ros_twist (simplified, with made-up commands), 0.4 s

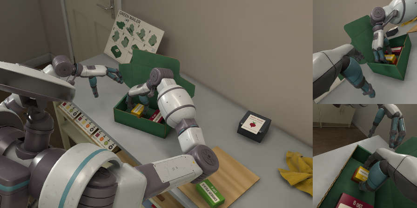R 759 41 55, 0 0 -100, 2 100 0, 48, tips 22 20 153, 30 89 154, 6 89 155. L 750 205 139, 30 -27 -91, -69 60 -41, 119, tips 21 14 152, 29 -128 154, 6 -130 154. Base. Camera -271 -556 1059, 70 34 -63, 45 -89 2

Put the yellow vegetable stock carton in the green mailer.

right_twist: {linear: {x: -0.014, y: -0.023, z: 0.120}, angular: {x: -0.02, y: 0.01, z: -0.27}}
right_gripper: {position: 0.071}
right_thumb: {thumb_x: 0.000, thumb_y: -0.024, thumb_z: 0.000}
right_index: {index_x: 0.000, index_y: 0.037, index_z: 0.000}
right_middle: {middle_x: 0.000, middle_y: 0.037, middle_z: 0.000}
left_twist: {linear: {x: 0.000, y: 0.000, z: 0.000}, angular: {x: 0.00, y: 0.00, z: 0.00}}
left_gripper: {position: 0.119}
left_thumb: {thumb_x: 0.000, thumb_y: 0.000, thumb_z: 0.000}
left_index: {index_x: 0.000, index_y: 0.000, index_z: 0.000}
left_middle: {middle_x: 0.000, middle_y: 0.000, middle_z: 0.000}
cmd_vel: {linear: {x: 0.000, y: 0.000}, angular: {z: 0.000}}
